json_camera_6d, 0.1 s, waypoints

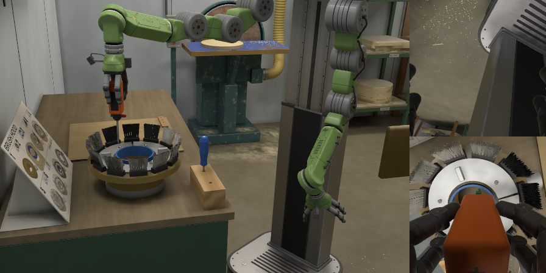R -292 -127 1456, -3 94 34, 7 -34 94, 35, tips 18 -25 146, 18 26 146, -18 25 145, -18 -25 146. L 473 314 1745, 37 66 66, -90 6 44, 126, tips 18 74 147, 18 -74 147, -18 -74 147, -18 74 147. Base. Camera 1577, 2 -93 -37
{"right": {"position": [-0.292, -0.127, 1.456], "rotation": [-0.997, -0.050, 0.056, 0.070, -0.341, 0.937], "gripper": 0.035, "thumb": [0.018, -0.025, 0.146], "index": [0.018, 0.026, 0.146], "middle": [-0.018, 0.025, 0.145], "ring": [-0.018, -0.025, 0.146]}, "left": {"position": [0.473, 0.314, 1.745], "rotation": [-0.245, 0.752, -0.612, -0.897, 0.063, 0.437], "gripper": 0.126, "thumb": [0.018, 0.074, 0.147], "index": [0.018, -0.074, 0.147], "middle": [-0.018, -0.074, 0.147], "ring": [-0.018, 0.074, 0.147]}, "base": [0.000, 0.000, 0.000]}

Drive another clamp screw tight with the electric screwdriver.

{"right": {"position": [-0.289, -0.126, 1.449], "rotation": [-0.998, -0.047, 0.049, 0.062, -0.348, 0.935], "gripper": 0.021, "thumb": [0.018, 0.008, 0.132], "index": [0.019, -0.019, 0.122], "middle": [-0.017, -0.019, 0.121], "ring": [-0.017, 0.017, 0.123]}, "left": {"position": [0.474, 0.316, 1.743], "rotation": [-0.254, 0.752, -0.608, -0.898, 0.050, 0.437], "gripper": 0.126, "thumb": [0.018, 0.074, 0.147], "index": [0.018, -0.074, 0.147], "middle": [-0.018, -0.074, 0.147], "ring": [-0.018, 0.074, 0.147]}, "base": [0.029, 0.051, -0.001]}
